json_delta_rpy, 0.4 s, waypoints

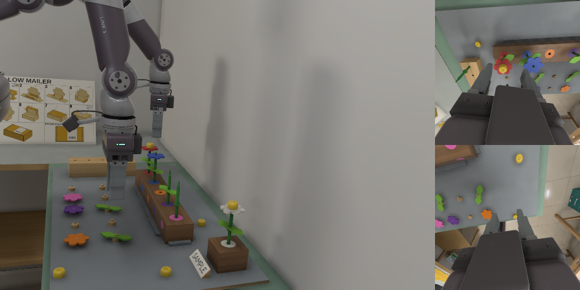R 372 -240 183, 0 0 -100, 0 -100 0, 40. L 550 195 203, 0 0 -100, -23 -97 0, 63. Base. Camera 268 -1025 491, 36 90 -25, 93 -35 10

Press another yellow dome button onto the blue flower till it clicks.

{"right": {"position": {"x": 0.1, "y": 0.1, "z": 0.0}}, "left": {"position": {"x": 15.3, "y": 77.0, "z": -22.2}, "rotation": {"roll": 0.3, "pitch": -0.1, "yaw": 17.5}}, "base": {"forward": 0.1, "left": -0.1, "turn_left": 0.0}}
